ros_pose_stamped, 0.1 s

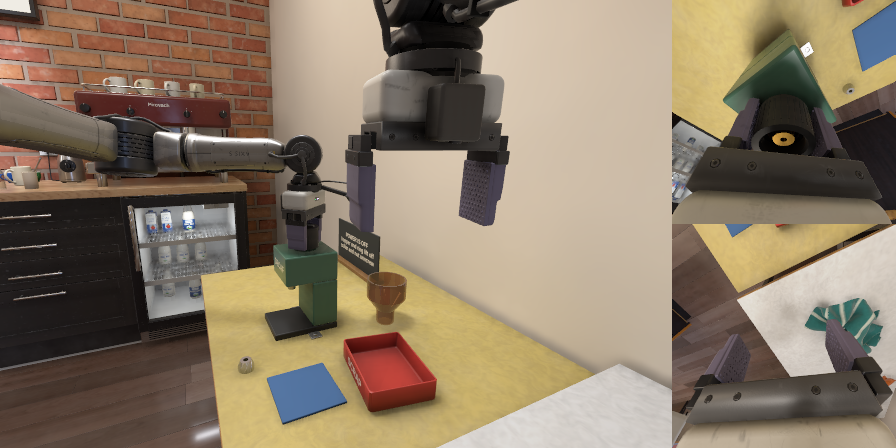R 501 63 324, 2 3 -100, 98 -19 1, 94. L 522 468 190, 0 0 -100, -69 -72 0, 58. Camera 330 -160 375, 37 90 -23, 92 -38 1
right_pose: {position: {x: 0.5008, y: 0.0634, z: 0.3244}, orientation: {x: -0.770, y: -0.637, z: -0.016, w: 0.007}}
right_gripper: {position: 0.0940}
left_pose: {position: {x: 0.5218, y: 0.4675, z: 0.1896}, orientation: {x: -0.928, y: 0.373, z: 0.002, w: 0.001}}
left_gripper: {position: 0.0575}

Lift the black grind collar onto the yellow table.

right_pose: {position: {x: 0.5001, y: 0.0639, z: 0.3240}, orientation: {x: -0.770, y: -0.637, z: -0.016, w: 0.007}}
left_pose: {position: {x: 0.5193, y: 0.4679, z: 0.1955}, orientation: {x: -0.990, y: 0.140, z: -0.001, w: 0.004}}
left_gripper: {position: 0.0475}
